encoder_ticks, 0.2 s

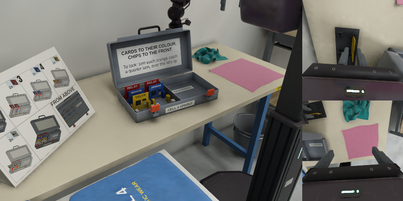R joints 120 41 -111 119 -79 19 165, 417 -154 328, 0 0 -100, 0 -100 0, 110. L joints 88 6 -125 62 -58 14 63, 555 70 91, -2 0 -100, -100 -5 2, 22. Torso joints 884. Base. Camera -532 871 638, 73 -44 -53, -52 -86 0
3410,2516,785,3398,1152,2262,3929,110,3044,2122,630,2748,1394,2211,2762,22,884,0,0,2048

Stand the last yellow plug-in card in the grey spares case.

3410,2516,785,3398,1152,2262,3929,110,3027,2114,625,2729,1404,2209,2756,22,884,0,0,2048
